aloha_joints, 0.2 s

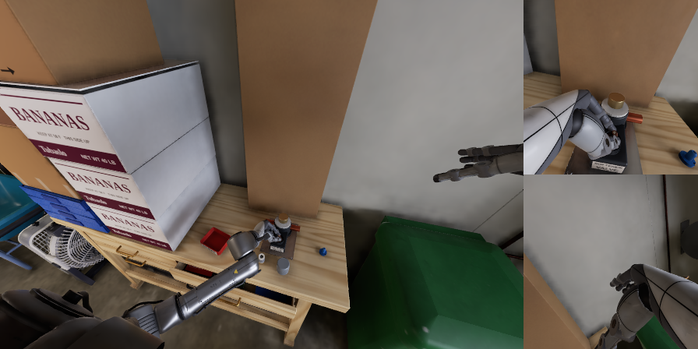R joints 38 65 4 130 -125 88 -77, 571 -253 563, 53 60 -60, 77 -64 4, 104, tips 9 -10 133, 25 112 135, 7 113 135, -11 113 131. L joints 5 21 -35 100 -5 -40 90, 599 114 74, 29 -64 -71, -91 -41 0, 0, tips 16 -37 134, 18 -60 135, 7 -47 75, -11 -44 67. Torso joints 898. Camera 136 27 788, 74 26 -62, 33 -94 0
[0.084, 0.370, -0.617, 1.743, -0.088, -0.692, 1.567, 0.00, 0.016, -0.037, 0.134, 0.018, -0.060, 0.135, 0.007, -0.047, 0.075, -0.011, -0.044, 0.067, 0.661, 1.132, 0.071, 2.271, -2.179, 1.542, -1.345, 1.00, 0.009, -0.010, 0.133, 0.025, 0.112, 0.135, 0.007, 0.113, 0.135, -0.011, 0.113, 0.131, 0.898]

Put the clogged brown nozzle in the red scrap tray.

[0.089, 0.385, -0.621, 1.786, -0.080, -0.728, 1.574, 0.00, 0.020, -0.070, 0.119, 0.025, -0.027, 0.117, 0.007, -0.047, 0.072, -0.011, -0.044, 0.064, 0.657, 1.133, 0.074, 2.274, -2.179, 1.541, -1.344, 1.00, 0.009, -0.010, 0.133, 0.025, 0.112, 0.135, 0.007, 0.113, 0.135, -0.011, 0.113, 0.131, 0.898]
